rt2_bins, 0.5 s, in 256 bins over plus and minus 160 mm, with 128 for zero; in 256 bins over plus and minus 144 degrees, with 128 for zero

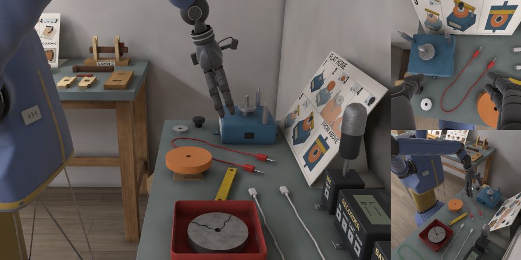R 686 84 169, 30 16 -94, 16 -98 -11, 136, tips 0 -80 177, 15 78 178, -15 78 178. Base. Camera 773 -1031 538, -14 91 -39, 99 15 0

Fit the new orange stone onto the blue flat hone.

0 114 100 121 127 128 128 26 128 128 128 128 128 128 128 128 128 128 128 128
